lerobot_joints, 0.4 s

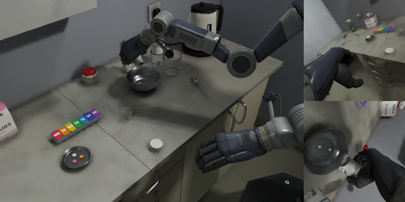R joints 14 49 29 59 -24 -61 -73, 596 -556 874, -8 -72 -69, 92 21 -32, 41, tips 16 19 124, 22 74 125, 4 76 125, -12 76 122, -28 88 110. L joints -28 8 5 109 -7 -60 18, 508 31 897, 31 -21 -93, -94 10 -33, 65, tips 15 -7 125, 21 -86 126, 3 -87 126, -12 -87 122, -28 -89 109. Torso joints 572. Camera 765 431 1475, -18 -74 -64, -97 25 -2
{"right_j1.pos": 14.1, "right_j2.pos": 48.9, "right_j3.pos": 28.9, "right_j4.pos": 58.6, "right_j5.pos": -24.2, "right_j6.pos": -60.9, "right_j7.pos": -72.7, "right_grip.pos": 43, "right_thumb_x.pos": 16.3, "right_thumb_y.pos": 18.6, "right_thumb_z.pos": 124.1, "right_index_x.pos": 21.6, "right_index_y.pos": 73.6, "right_index_z.pos": 125.1, "right_middle_x.pos": 4.0, "right_middle_y.pos": 75.5, "right_middle_z.pos": 125.5, "right_ring_x.pos": -12.4, "right_ring_y.pos": 75.7, "right_ring_z.pos": 121.5, "right_little_x.pos": -27.7, "right_little_y.pos": 87.6, "right_little_z.pos": 109.8, "left_j1.pos": -27.7, "left_j2.pos": 8.2, "left_j3.pos": 5.3, "left_j4.pos": 109.4, "left_j5.pos": -7.0, "left_j6.pos": -60.5, "left_j7.pos": 18.0, "left_grip.pos": 67, "left_thumb_x.pos": 15.0, "left_thumb_y.pos": -6.9, "left_thumb_z.pos": 124.5, "left_index_x.pos": 21.2, "left_index_y.pos": -86.3, "left_index_z.pos": 125.8, "left_middle_x.pos": 3.4, "left_middle_y.pos": -86.7, "left_middle_z.pos": 125.7, "left_ring_x.pos": -12.4, "left_ring_y.pos": -87.0, "left_ring_z.pos": 121.7, "left_little_x.pos": -27.8, "left_little_y.pos": -88.7, "left_little_z.pos": 109.4, "t1.pos": 572.1}

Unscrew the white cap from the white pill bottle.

{"right_j1.pos": 14.4, "right_j2.pos": 42.6, "right_j3.pos": 32.9, "right_j4.pos": 67.3, "right_j5.pos": -8.0, "right_j6.pos": -56.3, "right_j7.pos": -80.2, "right_grip.pos": 27, "right_thumb_x.pos": 19.0, "right_thumb_y.pos": 62.6, "right_thumb_z.pos": 107.1, "right_index_x.pos": 20.5, "right_index_y.pos": 48.8, "right_index_z.pos": 118.1, "right_middle_x.pos": 4.4, "right_middle_y.pos": 60.0, "right_middle_z.pos": 120.8, "right_ring_x.pos": -11.8, "right_ring_y.pos": 70.1, "right_ring_z.pos": 120.6, "right_little_x.pos": -27.8, "right_little_y.pos": 88.5, "right_little_z.pos": 109.8, "left_j1.pos": -27.7, "left_j2.pos": 8.2, "left_j3.pos": 5.3, "left_j4.pos": 109.4, "left_j5.pos": -7.0, "left_j6.pos": -60.5, "left_j7.pos": 18.0, "left_grip.pos": 68, "left_thumb_x.pos": 15.7, "left_thumb_y.pos": -6.6, "left_thumb_z.pos": 124.5, "left_index_x.pos": 21.2, "left_index_y.pos": -86.1, "left_index_z.pos": 125.8, "left_middle_x.pos": 3.5, "left_middle_y.pos": -87.6, "left_middle_z.pos": 125.7, "left_ring_x.pos": -12.4, "left_ring_y.pos": -86.5, "left_ring_z.pos": 121.7, "left_little_x.pos": -27.7, "left_little_y.pos": -88.7, "left_little_z.pos": 109.6, "t1.pos": 572.1}
